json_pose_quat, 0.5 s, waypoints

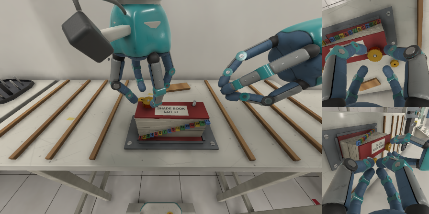R 313 -116 133, 0 82 -57, 71 41 58, 9, tips 0 -11 123, 11 0 123, 0 11 123, -11 0 123. L 331 26 110, 0 0 -100, -48 88 0, 41, tips 0 27 123, 28 0 123, 0 -27 123, -27 0 123. Base. Head 0 43. Camera 159 0 233, 73 0 -68, 0 -100 0
{"right": {"position": [0.313, -0.116, 0.133], "rotation": [0.179, -0.337, -0.819, -0.429], "gripper": 0.009, "thumb": [0.000, -0.011, 0.123], "index": [0.011, 0.000, 0.123], "middle": [0.000, 0.011, 0.123], "ring": [-0.011, 0.000, 0.123]}, "left": {"position": [0.331, 0.026, 0.110], "rotation": [0.000, 0.249, -0.969, 0.002], "gripper": 0.041, "thumb": [0.000, 0.027, 0.123], "index": [0.028, 0.000, 0.123], "middle": [0.000, -0.027, 0.123], "ring": [-0.027, 0.000, 0.123]}, "base": [0.000, 0.000, 0.000], "head": [0.000, 0.749]}

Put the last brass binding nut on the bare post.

{"right": {"position": [0.319, -0.135, 0.135], "rotation": [0.177, -0.344, -0.817, -0.427], "gripper": 0.060, "thumb": [0.000, -0.037, 0.123], "index": [0.037, 0.000, 0.123], "middle": [0.000, 0.037, 0.123], "ring": [-0.037, 0.000, 0.123]}, "left": {"position": [0.333, 0.027, 0.113], "rotation": [0.001, 0.285, -0.958, 0.001], "index": [0.027, 0.000, 0.123]}, "base": [0.001, 0.000, 0.000]}
